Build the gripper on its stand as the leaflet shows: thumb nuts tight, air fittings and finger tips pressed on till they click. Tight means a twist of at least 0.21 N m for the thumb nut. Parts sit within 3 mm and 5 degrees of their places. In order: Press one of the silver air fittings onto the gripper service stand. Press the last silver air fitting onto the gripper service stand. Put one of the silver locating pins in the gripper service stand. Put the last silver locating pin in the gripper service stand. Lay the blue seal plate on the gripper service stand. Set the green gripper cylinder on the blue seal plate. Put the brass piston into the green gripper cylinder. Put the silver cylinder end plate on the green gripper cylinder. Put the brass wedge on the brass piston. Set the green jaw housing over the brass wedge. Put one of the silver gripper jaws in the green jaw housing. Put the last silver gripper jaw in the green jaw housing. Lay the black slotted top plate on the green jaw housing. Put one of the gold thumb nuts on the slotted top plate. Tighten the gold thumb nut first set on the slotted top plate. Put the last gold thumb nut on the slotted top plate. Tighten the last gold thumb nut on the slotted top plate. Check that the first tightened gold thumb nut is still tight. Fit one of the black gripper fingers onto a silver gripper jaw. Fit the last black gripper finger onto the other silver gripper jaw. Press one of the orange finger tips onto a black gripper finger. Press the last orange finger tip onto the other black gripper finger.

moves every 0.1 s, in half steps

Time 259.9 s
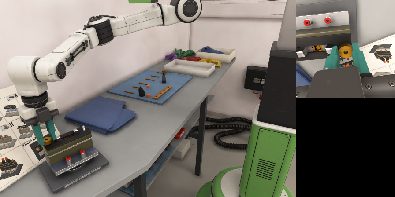C525 R420604394500600500424500435027e454531472

R500498500500604500500e501504498
R500498500500604500500
R500498500500606500500
R500498500500606500500e500504500
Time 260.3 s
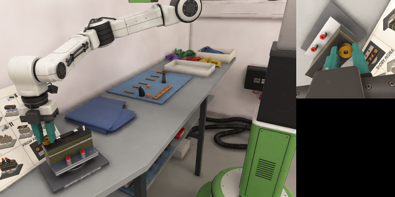C525 R420604394500600500400500506027e455533473

R498498499500604500500
R498498499500604500500
R498498499500604500500e502508499
R498498499500604500500
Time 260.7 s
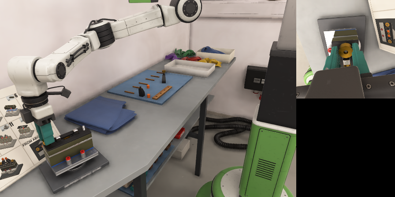C525 R420604394500600500432500574027e455535472

R498498499500604500500
R498498499500604500500e502508501
R498498499500604500500
R498498499499604502500
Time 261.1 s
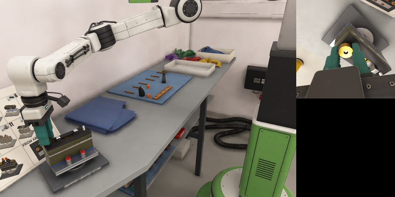C525 R420604394501600500503500600027e456537472

R498498499501604502500e504510501
R498498499500606500500
R498498499500606500500e504510499
R498498499500604500500
